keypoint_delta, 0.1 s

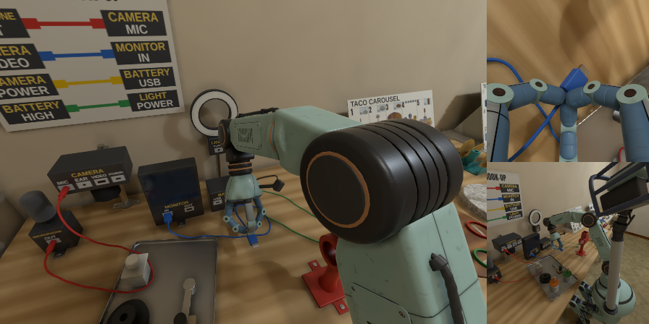R 13 433 319, 13 83 -55, -75 -28 -60, 3, tips 0 -12 132, 6 3 130, -7 5 131. Base. Camera 487, 0 56 83, 100 0 0

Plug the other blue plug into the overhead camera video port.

R500498500497498497503501502t500502499i499500499m503498498
